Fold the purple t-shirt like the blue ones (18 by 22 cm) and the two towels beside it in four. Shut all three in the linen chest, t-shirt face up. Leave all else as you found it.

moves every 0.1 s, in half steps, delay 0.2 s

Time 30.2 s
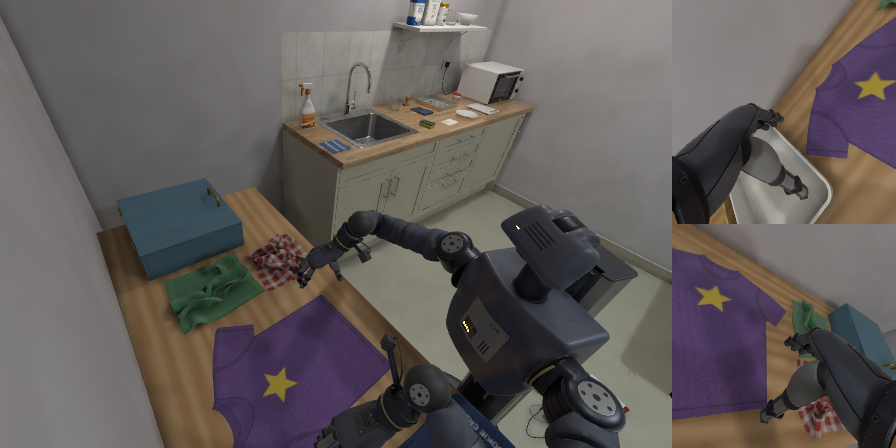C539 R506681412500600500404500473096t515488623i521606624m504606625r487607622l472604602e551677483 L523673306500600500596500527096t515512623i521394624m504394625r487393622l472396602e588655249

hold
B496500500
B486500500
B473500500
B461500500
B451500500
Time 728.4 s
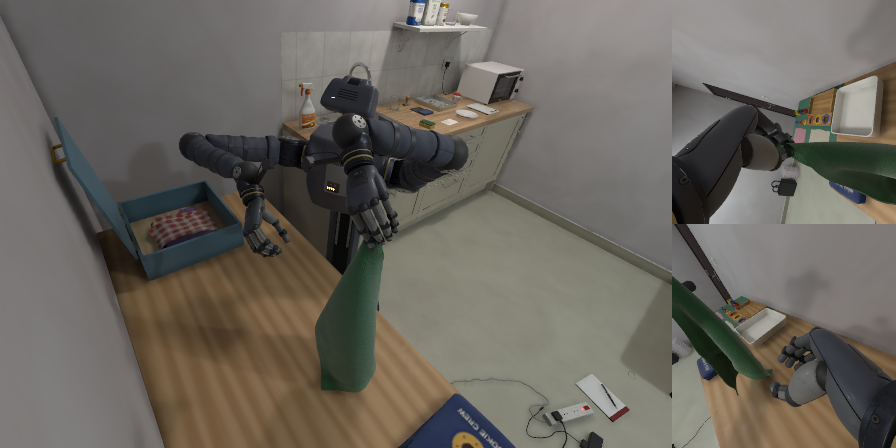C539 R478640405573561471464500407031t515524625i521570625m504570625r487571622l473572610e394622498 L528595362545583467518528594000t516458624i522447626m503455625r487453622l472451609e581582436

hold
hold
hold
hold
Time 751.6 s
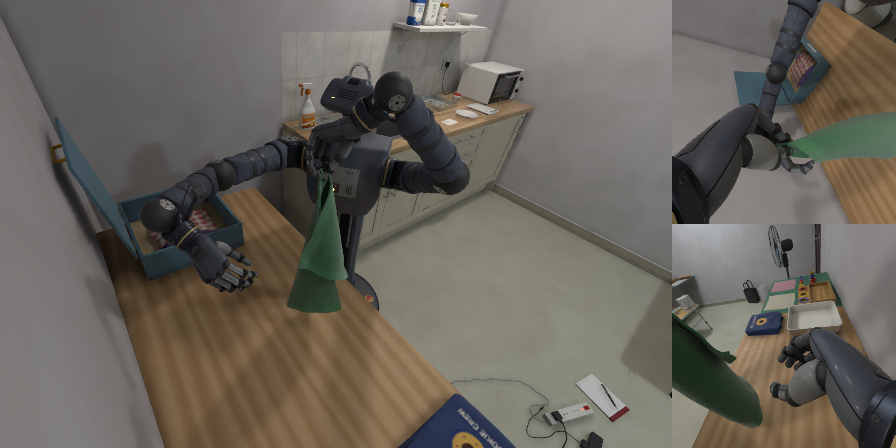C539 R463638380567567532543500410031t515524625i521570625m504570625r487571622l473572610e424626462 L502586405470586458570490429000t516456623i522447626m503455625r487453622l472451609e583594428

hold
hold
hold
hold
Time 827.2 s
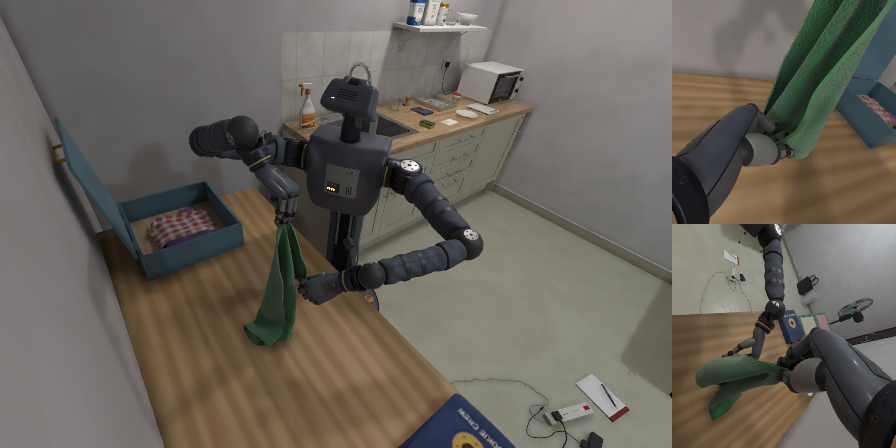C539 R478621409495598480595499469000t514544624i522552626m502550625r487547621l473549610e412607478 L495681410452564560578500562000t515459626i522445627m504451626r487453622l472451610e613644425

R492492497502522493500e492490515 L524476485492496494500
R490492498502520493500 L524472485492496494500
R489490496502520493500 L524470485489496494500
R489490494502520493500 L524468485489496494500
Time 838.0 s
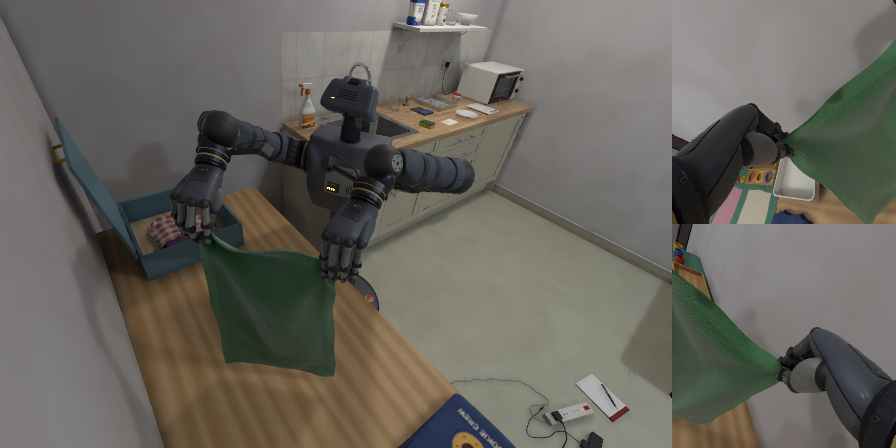C539 R447605366494594467491467406000t514544624i522552626m502550625r487547621l473549610e423595475 L508605349488595470546532583000t515458626i522445627m504452625r487453622l472451610e586594428

R500508494 L500508494
hold
hold
L498498501
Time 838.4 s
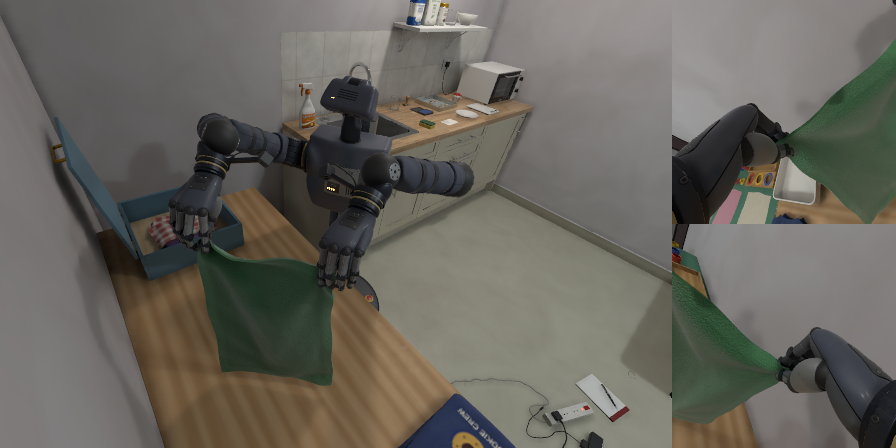C539 R447607365494594467491466406000t514544624i522552626m502550625r487547621l473549610e423596475 L508607347488594469546533583000t515458626i522445627m504452625r487453622l472451610e586595428

hold
hold
hold
hold
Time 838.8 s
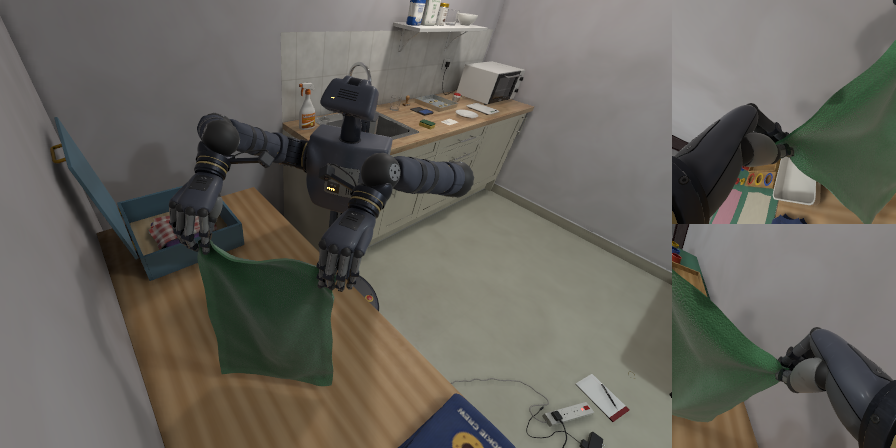C539 R447607365494594467491466406000t514544624i522552626m502550625r487547621l473549610e423595475 L507607347487594469546533582000t515458626i522445627m504452625r487453622l472451610e586595428

hold
hold
hold
hold
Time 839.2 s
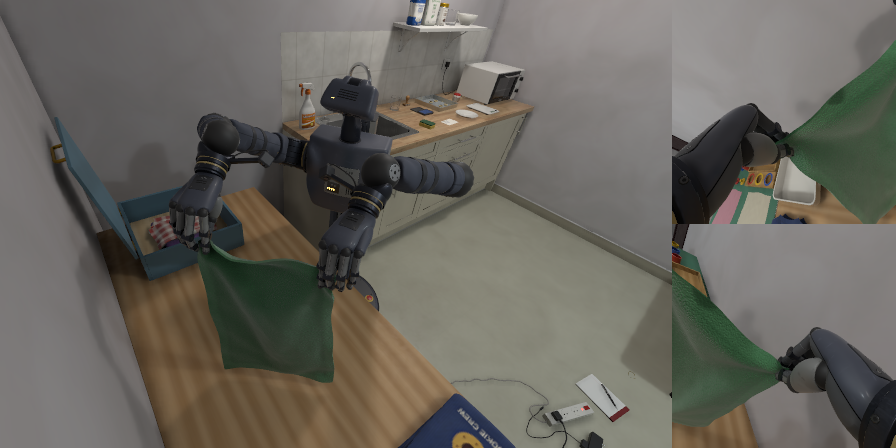C539 R447607365494594467491466406000t514544624i522552626m502550625r487547621l473549610e423595475 L507607347487594469546533582000t515458626i522445627m504452625r487453622l472451610e586595428

hold
hold
hold
hold
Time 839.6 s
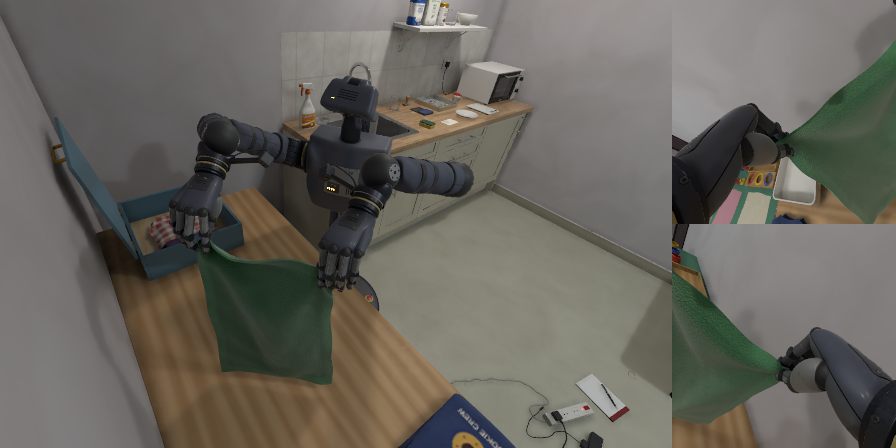C539 R447607365494594467491466406000t514544624i522552626m502550625r487547621l473549610e423595475 L507607347487594469546533582000t515458626i522445627m504452625r487453622l472451610e586595428

hold
hold
hold
hold
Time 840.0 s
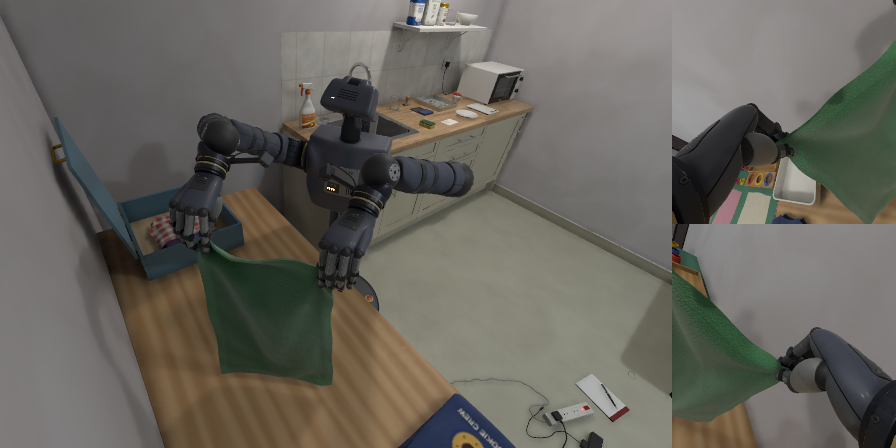C539 R447607365494594467491466406000t514544624i522552626m502550625r487547621l473549610e423595475 L507607347487594469546533582000t515458626i522445627m504452625r487453622l472451610e586595428

hold
hold
hold
hold
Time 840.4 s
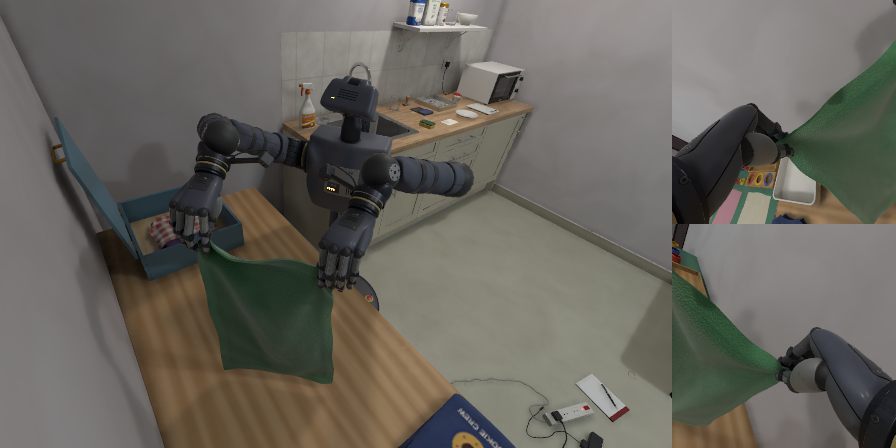C539 R447607365494594467491466406000t514544624i522552626m502550625r487547621l473549610e423595475 L507607347487594469546533582000t515458626i522445627m504452625r487453622l472451610e586595428

hold
hold
hold
hold
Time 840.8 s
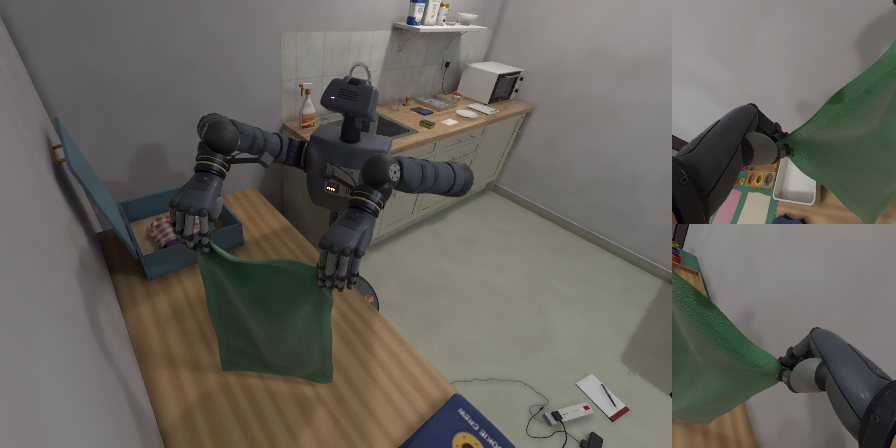C539 R447607365494594467491466406000t514544624i522552626m502550625r487547621l473549610e423595475 L507607347487594469546533582000t515458626i522445627m504452625r487453622l472451610e586595428

hold
hold
hold
hold
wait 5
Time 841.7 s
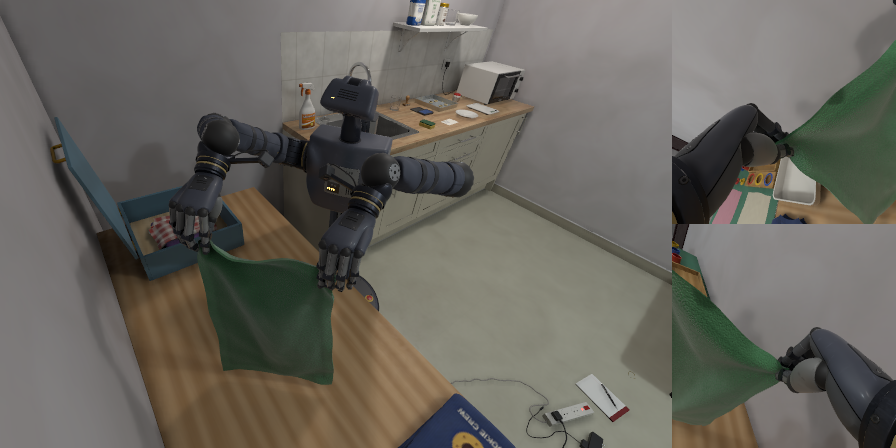C539 R447607365494594467491466406000t514544624i522552626m502550625r487547621l473549610e423595475 L507607347487594469546533582000t515458626i522445627m504452625r487453622l472451610e586595428

hold
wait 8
R501506504502500499500 L502506506
R502516509 L505516509503500500500
R502524514504500499500e486500512 L506524513504500499500
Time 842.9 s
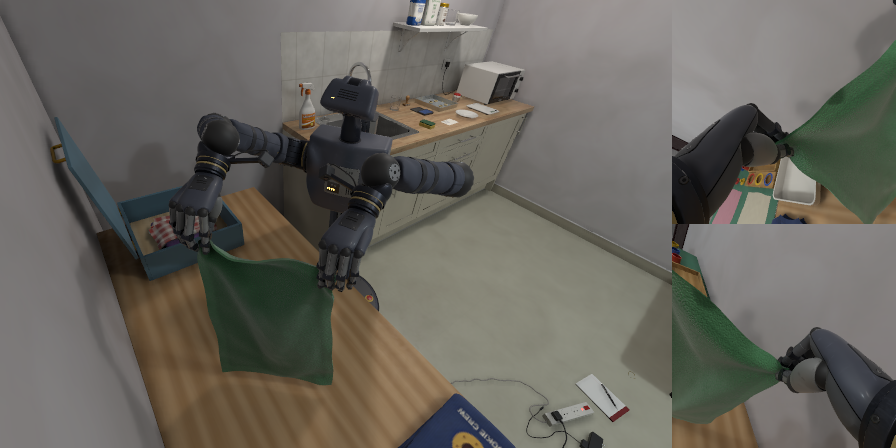C539 R447608365494594467491467406000t514544624i522552626m502550625r487547621l473549610e423596475 L508608348488594469546533582000t515458626i522445627m504452625r487453622l472451610e587595428

R501530520506500498500 L507530518506500498500
R505530524506500498500 L507532523507500496500e520500504
R507530526509500498500 L509530526509500498500e521498506
R508528528509500498500 L509526529507500499500
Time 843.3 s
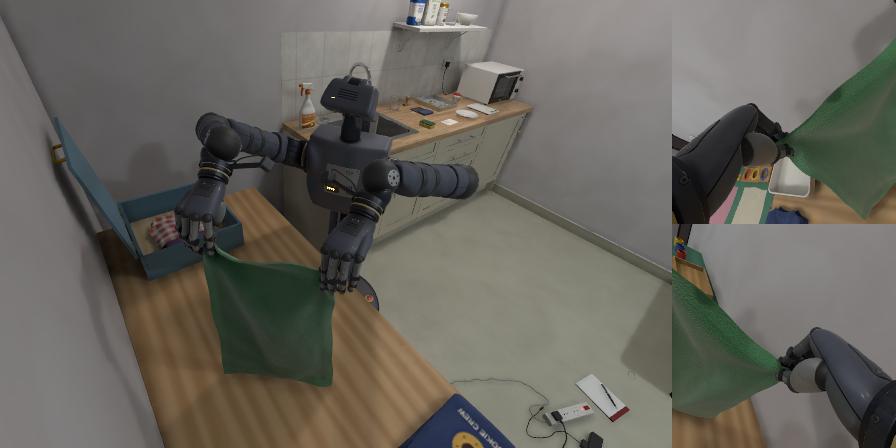C539 R448614369495595471490470405000t514544624i522552626m502550625r487547621l473549610e419596477 L509614351489596473546529584000t515458626i522445627m504452625r487453622l472451610e591596428

R509526529509500498500 L509526529509500498500
R508524530509500498500 L509524529509500498500
R509524529509500498500 L506524529509500498500
R508524528509500498500 L508524528509500498500
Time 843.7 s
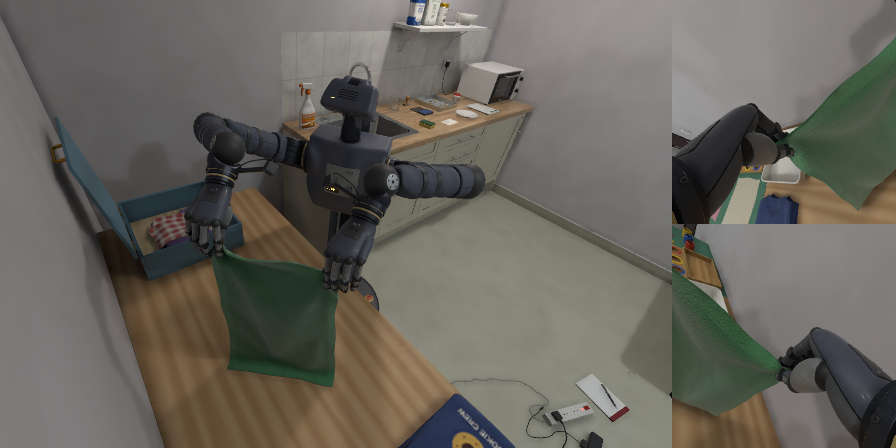C539 R450620376497597477490477403000t514544624i522552626m502550625r487547621l473549610e416597480 L511620358490597479547523585000t515458626i522445627m504452625r487453622l472451610e595597429

R508526528509500498500 L509526529507500496500
R508526528507500496500 L509526529507500496500
R508528528507500496500e488500513 L508526528509500498500
R509528529509500498500 L508528528509500498500
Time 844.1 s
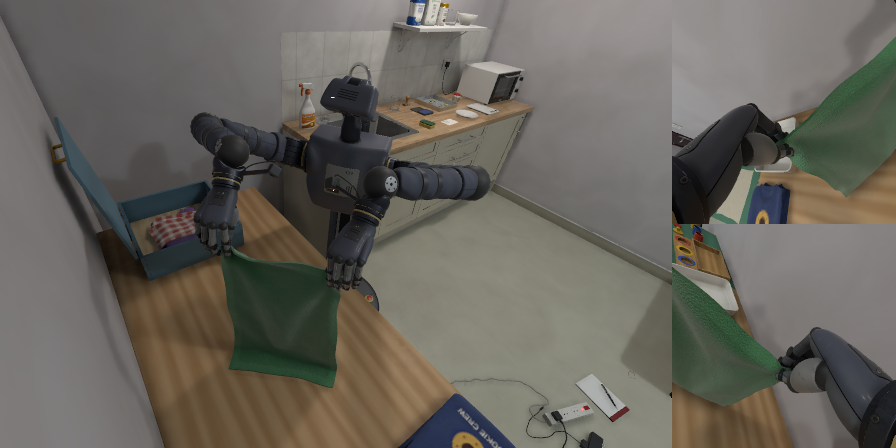C539 R451625381498598482490482402000t514544624i522552626m502550625r487547621l473549610e414598482 L513625364492598484547518586000t515458626i522445627m504452625r487453622l472451610e598597429

R506526529509500498500 L508528528507500499500
R508526528507500499500 L508526528507500499500
R508528528507500499500 L508526528507500496500
R508528528509500498500 L508528528507500496500e511498506
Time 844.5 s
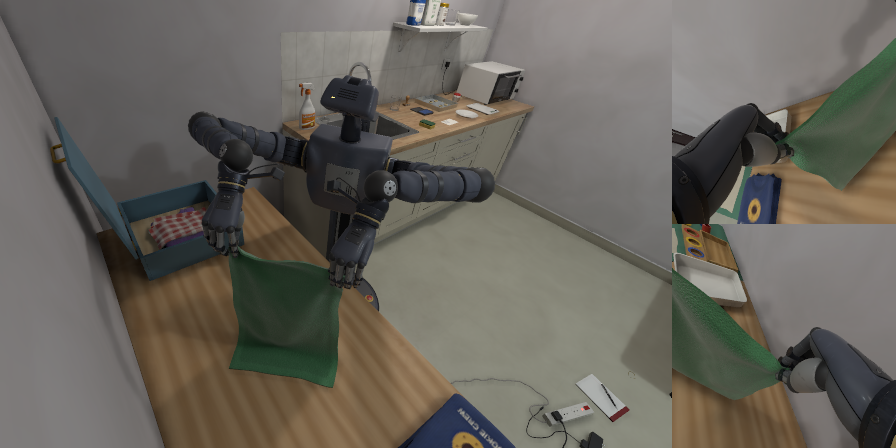C539 R453631388500599488490488401000t514544624i522552626m502550625r487547621l473549610e411599484 L515631370493599490547512587000t515458626i522445627m504452625r487453622l472451610e602599429

R508526528509500498500 L508528528509500498500
R508526528509500498500 L508524528509500498500
R508526528507500496500 L509526529509500498500
R508528528507500496500 L508528528509500498500
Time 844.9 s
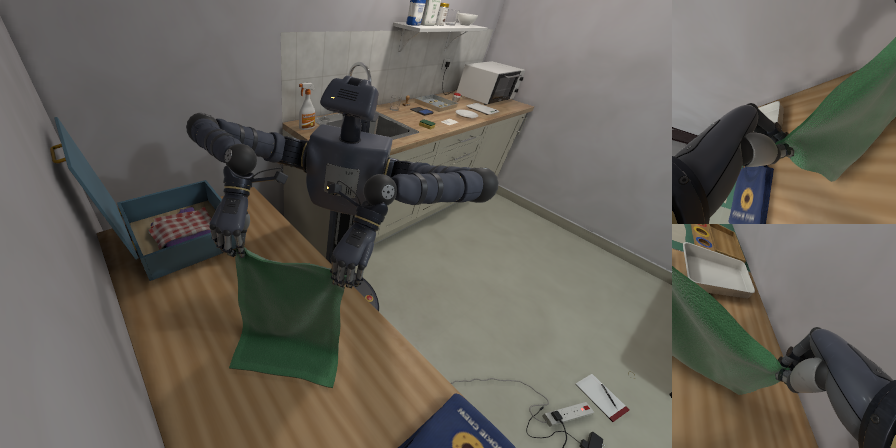C539 R455638395502600495490495401000t514544624i522553626m502550625r487547621l473549610e408601486 L517638377495600496547505588000t515458626i522445627m504452625r487453622l472451610e605600431

R508528528509500498500e494500508 L508528528509500498500
R508528528509500498500 L508526528507500496500
R509526529507500499500 L509526529507500496500
R509526529509500498500 L508526528509500498500
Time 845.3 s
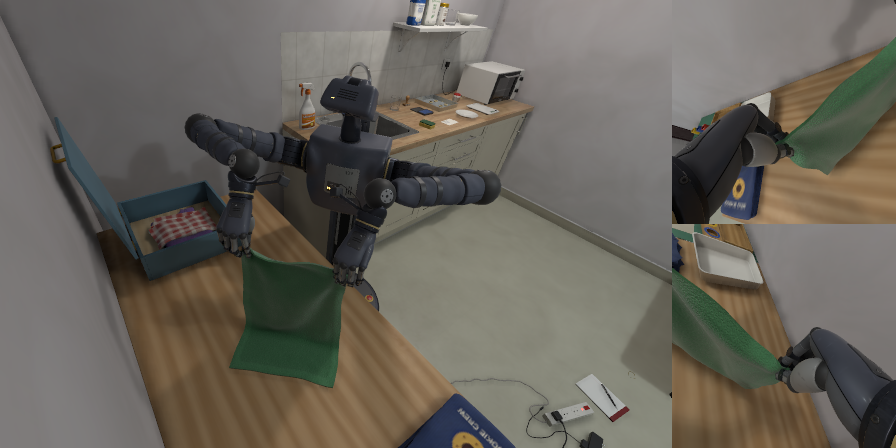C539 R457645401504600500490501401000t514544624i522553626m502550625r487547621l473549610e406602488 L518645384497600502547499588000t515458626i522445627m504452625r487453622l472451610e608601431

R508526528509500498500 L508526528509500498500
R508528528509500498500 L508528528509500498500
R508528528509500498500 L508528528507500499500
R508526528509500498500 L508528528507500499500
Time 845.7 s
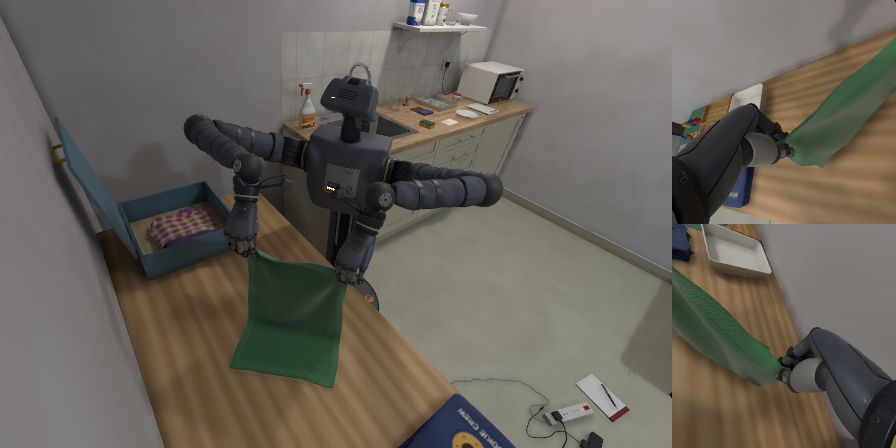C539 R459650407505600506490506401000t514544624i522553626m502550625r487547621l473549610e405603489 L520650389499600508547494588000t515458626i522445627m504452626r487453622l472451610e610603431

R508526528509500498500 L508526528507500496500
R508528528506500498500 L509526526507500496500e505500503
R507530526506500498500 L508528528506500498500
R508530528506500498500e495502507 L508528528506500498500
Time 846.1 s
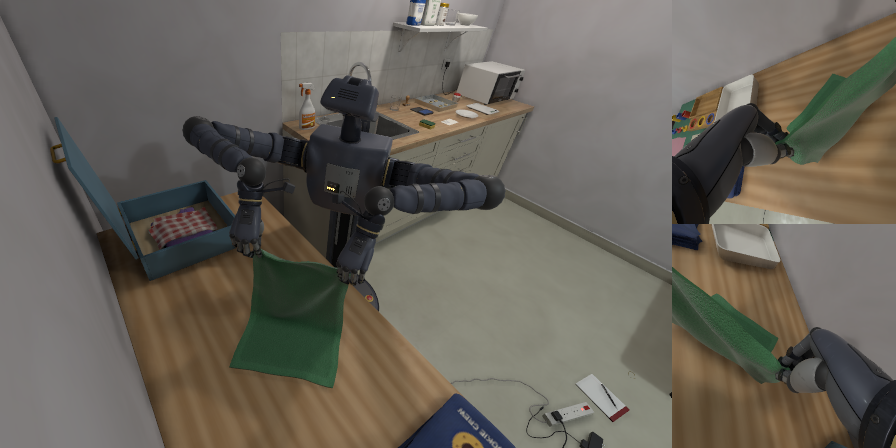C539 R461657414507599512490512401000t514544624i522553626m502550625r487547621l473549610e403606491 L522657396501599514547487588000t515458626i522445627m504452626r487453622l472451610e612605431

R508528528506500500500 L507528526507500499500
R509526526506500500500 L509528526
R507528526506500498500 L509528526504500499500
R505526524506500498500 L507526523506500498500
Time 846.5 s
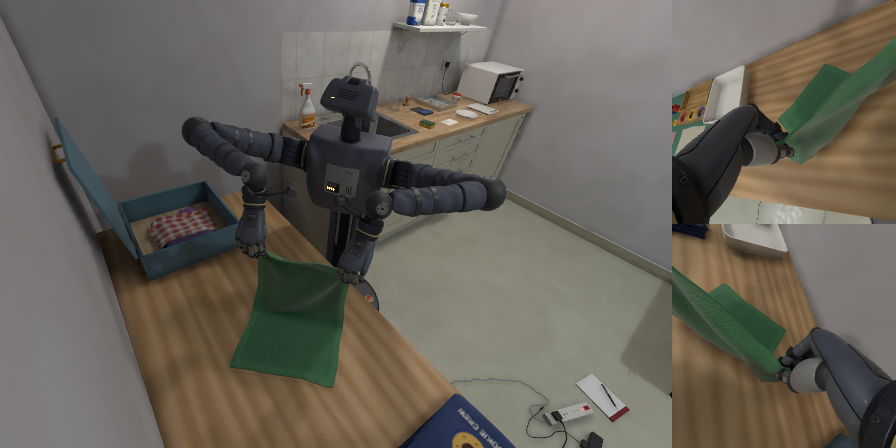C539 R462663420508598516490517402000t514544624i522553626m502550625r487547621l473549610e402607492 L524663402501598518547484587000t515458626i522445627m504452626r487453622l472451610e615607432

R504522520 L504524520506500498500
R505518515503500500500 L503518516
R505512509 L504510510
R502506506502500499500 L502504506
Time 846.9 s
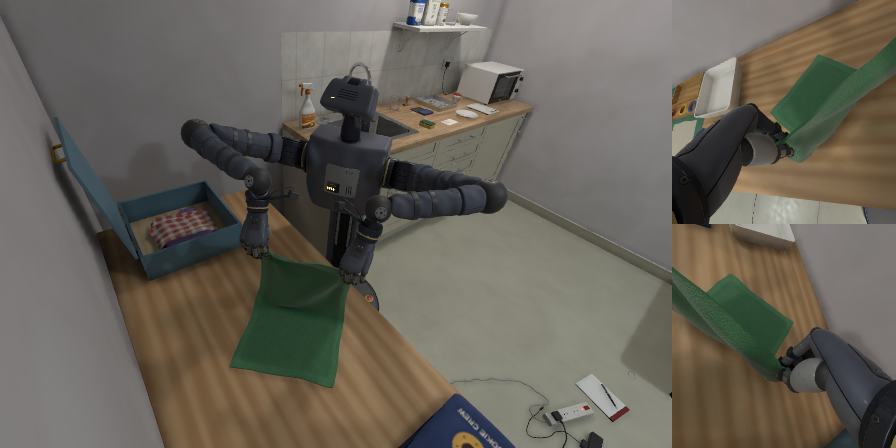C539 R463668425509598519490520402000t514544624i522553626m502550625r487547621l473549610e400609493 L525669407503598521546480586000t515458626i522445627m504452626r487453622l472451610e615608431

hold
L500500500
hold
hold
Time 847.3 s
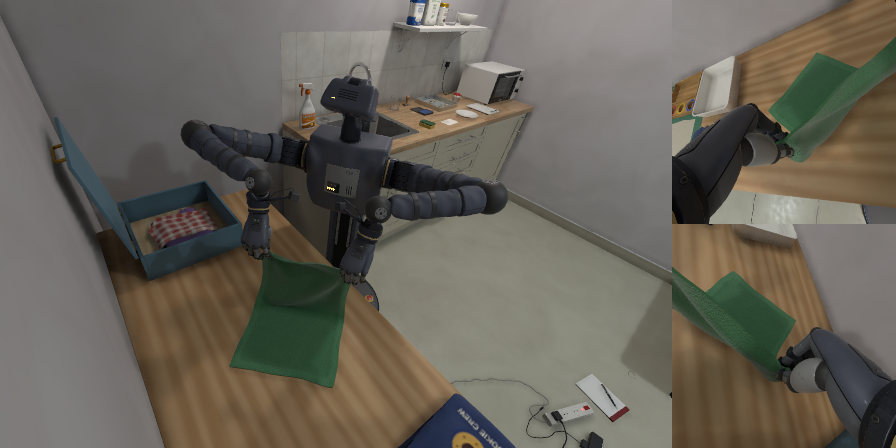C539 R464669426509598519490520403000t514544624i522553626m502550625r487547621l473549610e400609493 L526669408503598521546480586000t515458626i522445627m504452626r487453622l472451610e616609431

hold
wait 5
R499500493498498501500 L497500497
R495502485500494503500 L496502493499496498500
R493504477498490504500 L494504487497494500500
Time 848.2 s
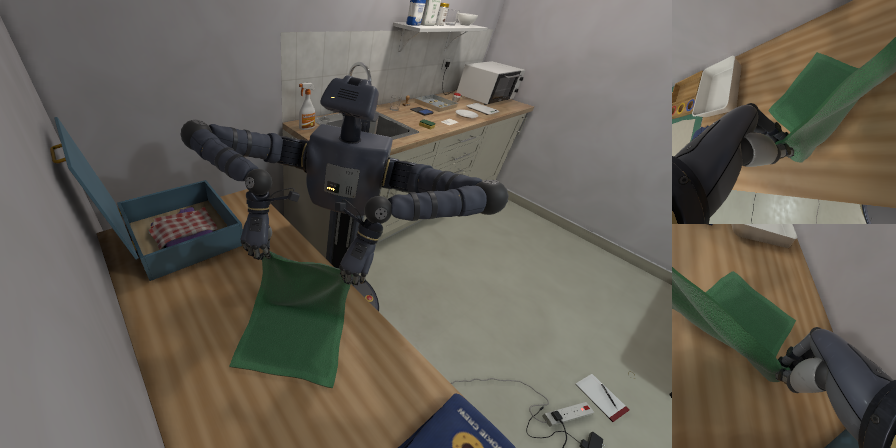C539 R464669425509598519490520403000t514544624i522553626m502550625r487547621l473549610e400609493 L526669408503598521546480586000t515458626i522445627m504452626r487453622l472451610e616609431

R491506468495488504500 L493506482496492498500
R490508467495488504500 L491508481496492498500
R491508468497488503500 L491508481496492498500e482492494
R491510468497492503500 L493510480494494500500
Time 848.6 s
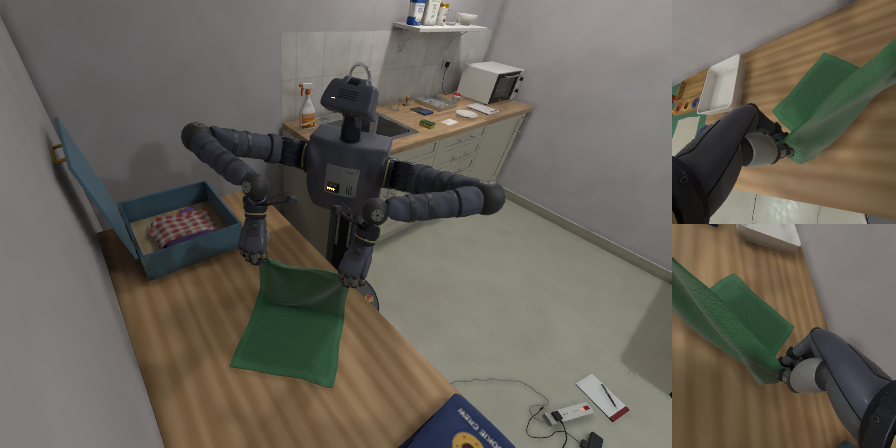C539 R462670419505598518497518402000t514544624i522553626m502550625r487547621l473549610e401610491 L524670404503598519542482589000t515458626i522445627m504452626r487453622l472451610e614608430

R492512470496498501500e508504485 L493512480494498500500
R492514470496500501500e506500489 L496516480496500501500
R492516470496500501500 L496516480496500501500
R494518471496500501500 L496516480496500501500
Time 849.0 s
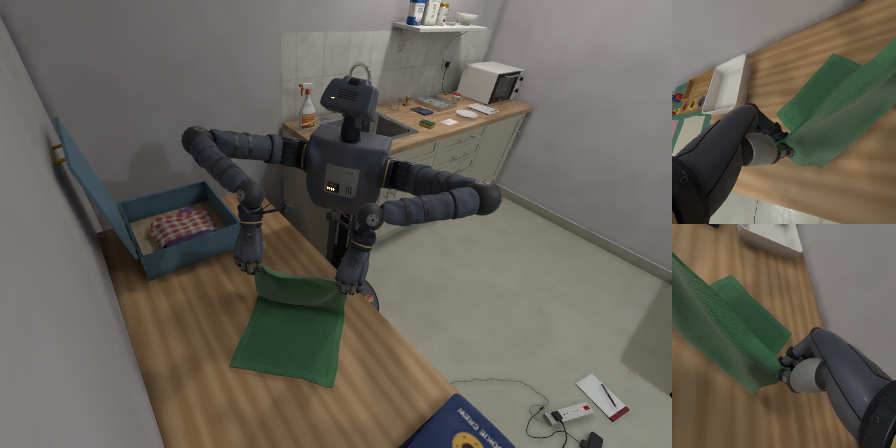C539 R460673412503599516502515401000t514544624i522553626m502550625r487547621l473549610e402612488 L522673400503599515539485591000t515458626i522445627m504452626r487453622l472451610e610608429

R494518471496500501500 L494518478496500501500
R492518472496500501500 L494520478496500501500
R495518473494500500500 L494518478496500501500
R495520473496500501500 L496520477
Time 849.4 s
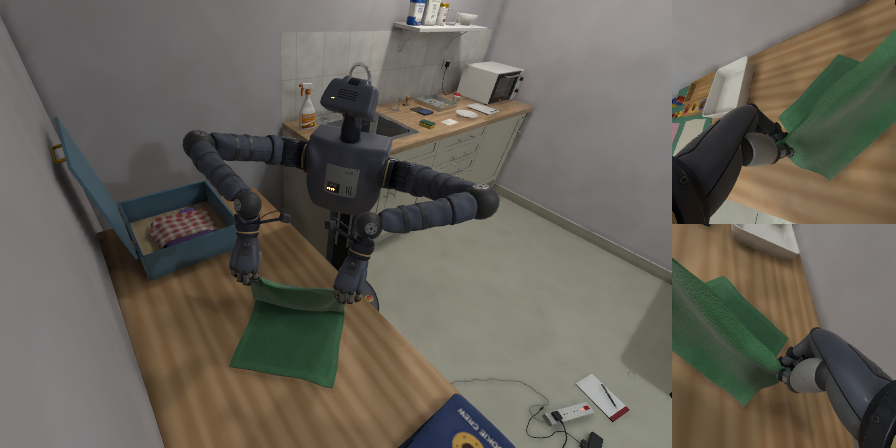C539 R458677405502599512502512401000t514544624i522553626m502550625r487547621l473549610e404615484 L521677394502599512539488591000t515458626i522445627m504452626r487453622l472451610e608611427

R495522473496500501500 L496520477497500500500
R495522473496500501500 L495522476494500500500
R496522474496500501500 L495524476
R497522476 L496522474496500501500
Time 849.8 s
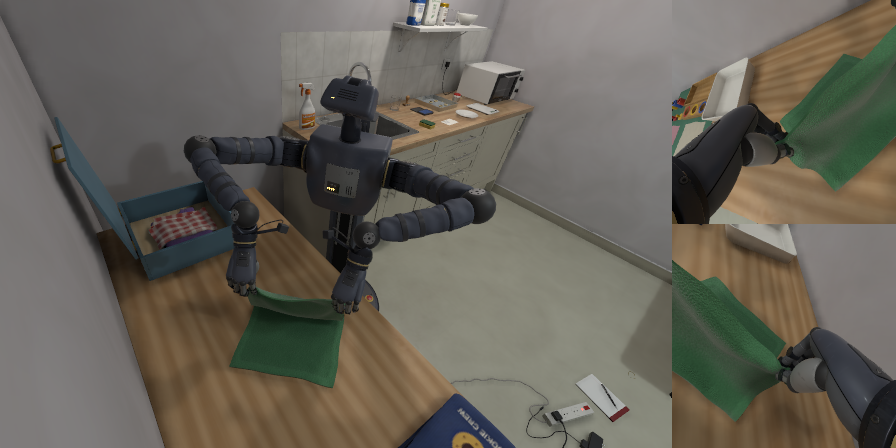C539 R457682399501600510502510400000t514544624i522553626m502550625r487547621l473549610e405617481 L520681389502600510539491591000t515458626i522445627m504452626r487453622l472451610e607613426

R496524477497500500500 L496522474
R495524476496500501500 L498524473496500501500e489508494
R496524477496500501500 L497524476
R497524476 L496524477497500500500
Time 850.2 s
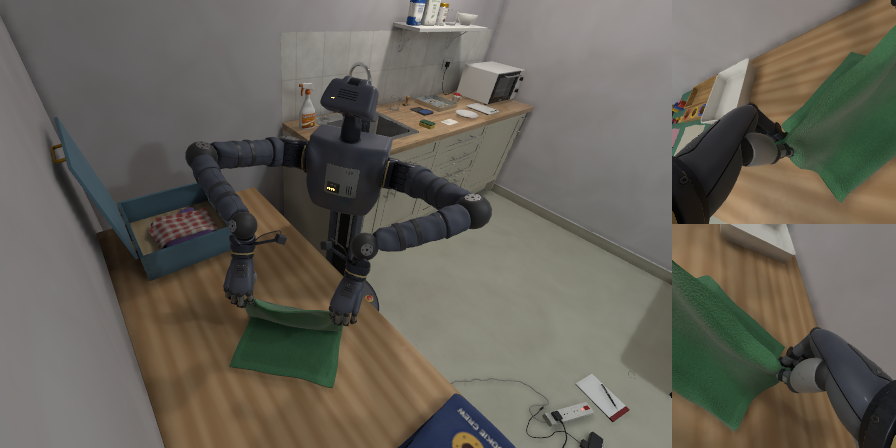C539 R456688393501600507502507400000t514544624i522553626m502550625r487547621l473549610e407621477 L519688383501600507539493592000t515458625i522445627m504452626r487453622l472451610e604617423

R495524476496500501500 L496524477496500501500
R495524476e511512485 L496524474496500501500
R497524476497500500500e511508488 L496524474496500501500
R497524476494500500500 L496526477
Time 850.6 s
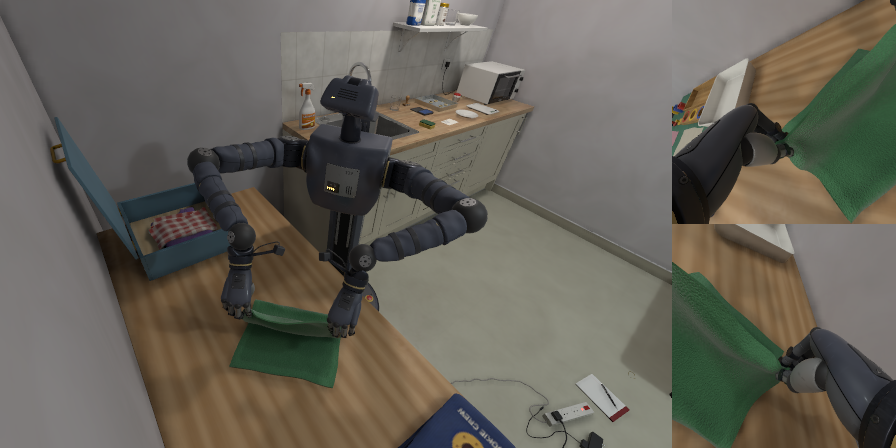C539 R455692388500600504502504400000t514544624i522553626m502550625r487547621l473549610e409624475 L518692378501600505540496592000t515458625i522445627m504452625r487453622l472451610e602619422

R496526477 L496526477496500501500
R496526477496500501500 L496524477
R496524477 L496524477496500501500
R496524477496500501500 L496524477496500501500
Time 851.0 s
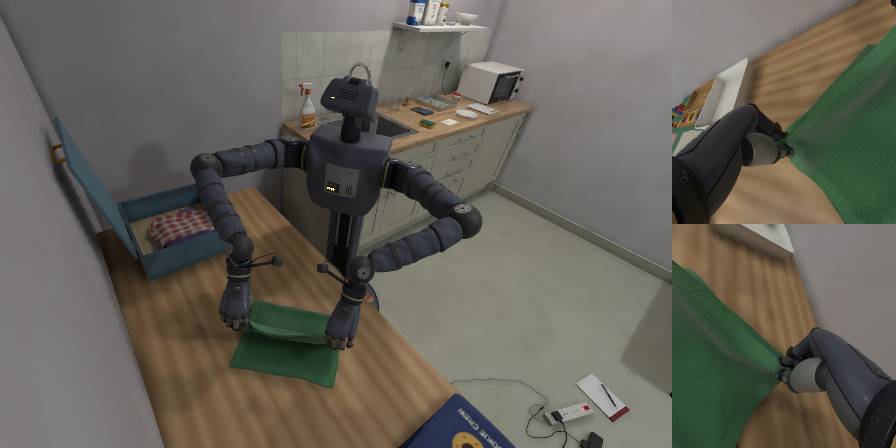C539 R454698382500600502502502400000t514544624i522553626m502550625r487547621l473549610e411627472 L518698372500600502540498592000t515458625i522445627m504452625r487453622l472451610e600623421

R496526477 L496526477496500501500
R496526477496500501500 L496526477e485514495
R497526479 L497526479497500500500e482512494
R497524481497500500500 L497522481496500501500
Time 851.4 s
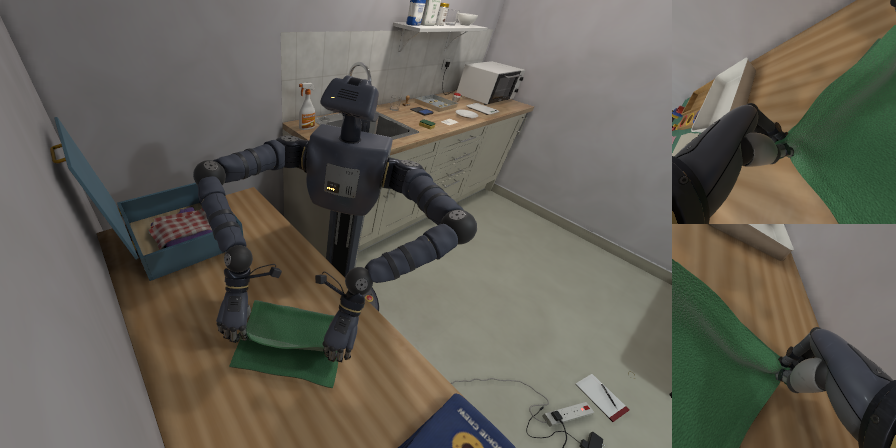C539 R453705376500600499502499400000t514544624i522553626m502550625r487547621l473549610e415632468 L516705366500600499540501592000t515458625i522445627m504452625r487453622l472451610e596628419

R497520484497500500500 L498520483496498501500
R498514486496500501500 L500516487
R498510491 L498510491497500500500
hold
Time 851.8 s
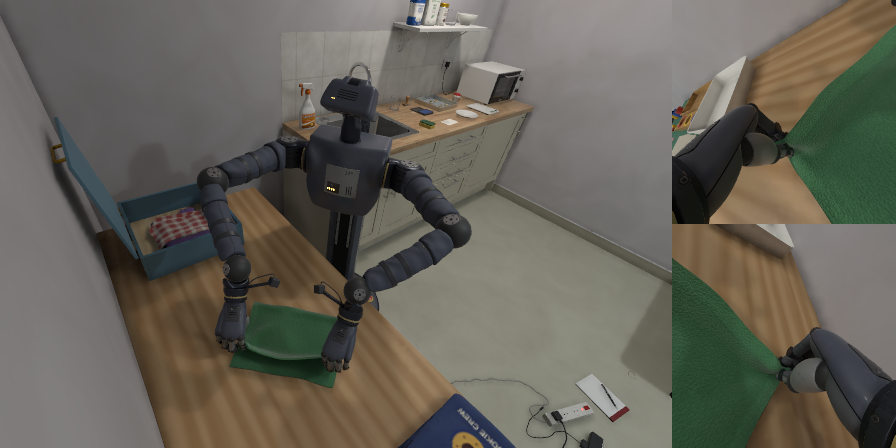C539 R453709373500600497502497400000t514544624i522553626m502550625r487547621l473549610e417635466 L516709363499600497539503592000t515458625i522445627m504452625r487453622l472451610e594630419

R500500500 L500500500
hold
hold
R500506494497500500500 L499506496497500500500
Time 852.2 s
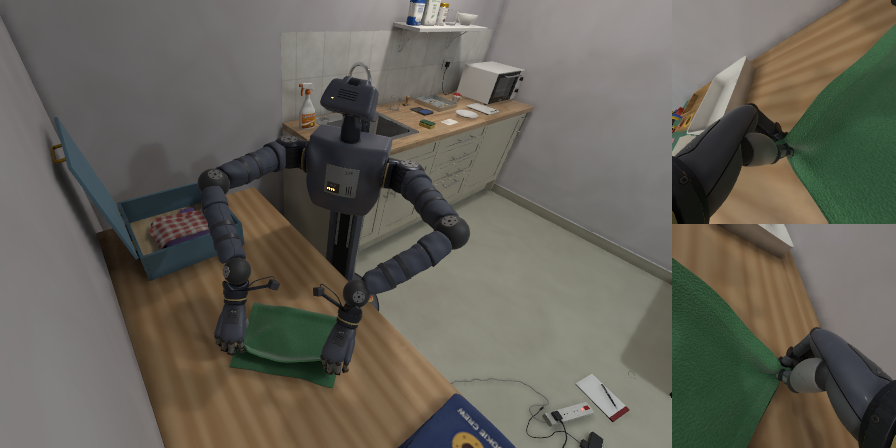C539 R453710372499600496502496400000t514544624i522553626m502550625r487547621l473549610e418636466 L516710362500600496539504592000t515458625i522445627m504452625r487453622l472451610e593631418

R499512490494500500500 L498512491496500501500
R498514491493500501500 L498514489493500501500
R498512491494500502500e506504495 L499512490493500501500
R499506496496500501500
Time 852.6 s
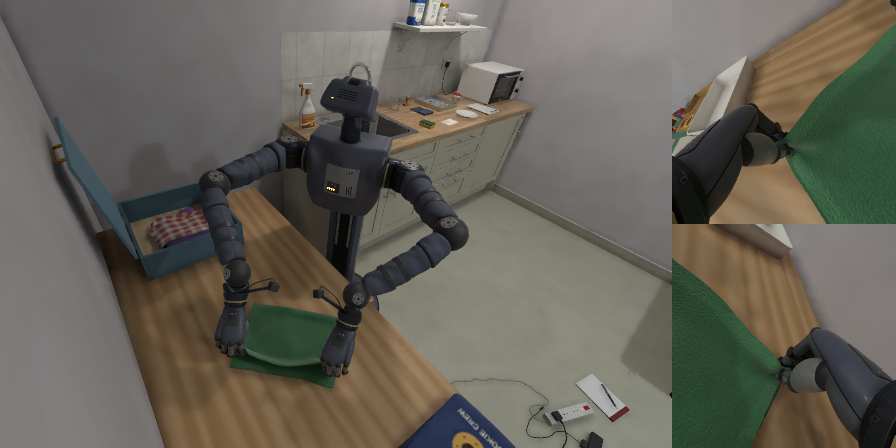C539 R453712370499600494502494400000t514544624i522552626m502550625r487547621l473549610e418638465 L516712360499600494539506592000t515458625i522445627m504452625r487453622l472451610e593632418

L500502500
R500500500
hold
hold
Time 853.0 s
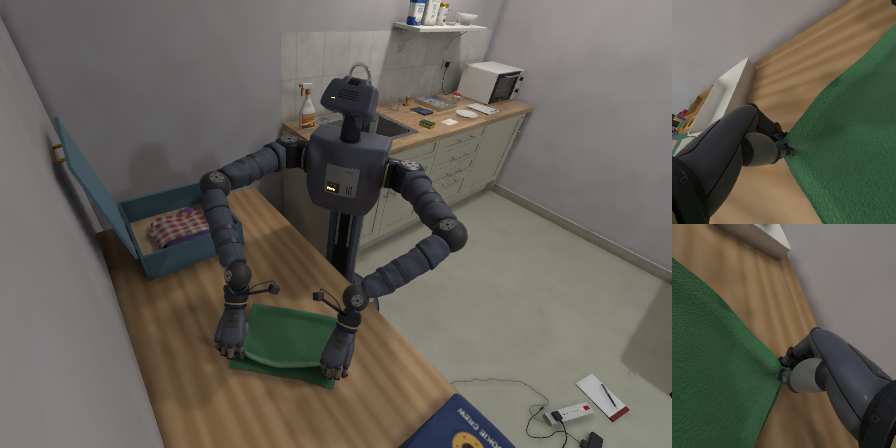C539 R452713369498600491502491400000t514544624i522552626m502550625r487547621l473549610e418638465 L515713359499600492539508592000t515458625i522445627m504452625r487453622l472451610e592634418

R499500498t507539476i496474487m502490494r500501501l499500500 L502500496498500501500t506455474i496529486m501511493l500499500
R498500494497500500500t504522488i498487494m502498497r500507501l499505500 L502500493497500500500t503473487i498517493m500502497r500493501l498493501
R496500490t502497498i499504498m501509499r500513501l498513501 L501500489497500500500t501500497i499499498m500488500r500486501l498483501
R494500487t501484500i499513499m501513500r499515500l500515500 L500498487t499515499i498491498m501484500r500484500l500484500
R494498487t502481501i499514499m501514500r501509499 L500498484498500501500t499517499i498486499m501484500r500488500
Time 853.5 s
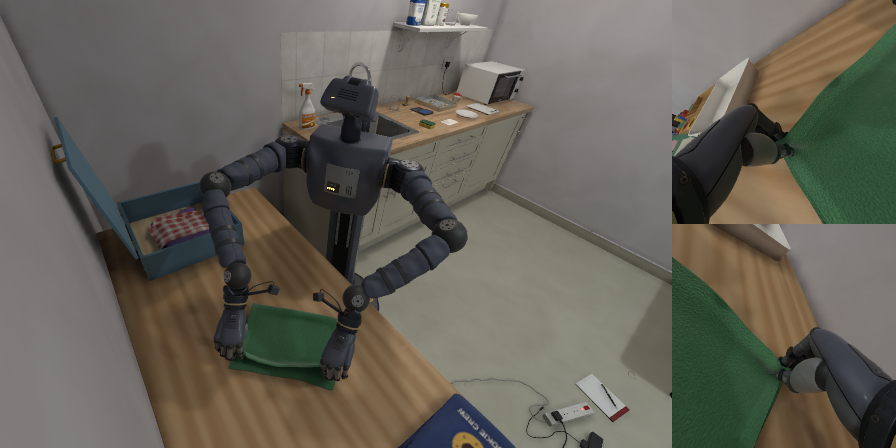C539 R452713369499600490502490400000t514544624i522553626m502550625r487549622l472550610e419639465 L516713359499600491539509592000t515457625i523445627m503451625r487451622l472450610e592634418

R495498485498500501500t502483502i499512500m502510501r501508500l501506499 L500498484t500517499i498488498r500493499l501494499
R495498485t500494501i500504500m501504501r501505500l500505499 L501500486t500506500i500496500m500497500l501497499
R497500487t500500501i500499500 L500500487t500500501
R495500485m500499500 L498498486t500498501i501503501
